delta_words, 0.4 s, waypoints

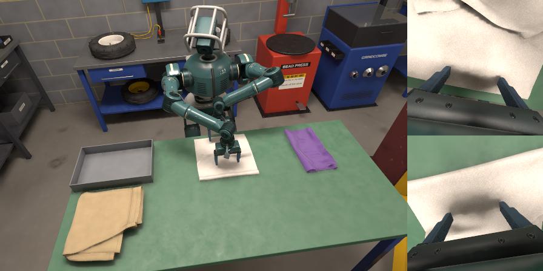R 74 975 838, 1 100 0, -99 1 -13, 99. L 45 978 1013, 2 98 -18, -99 0 -12, 100. Base. Camera 1823, -3 69 73, 100 5 0

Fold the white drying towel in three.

R left 1 down 8 tipaway 0 L down 5 tipaway 0 B500500500
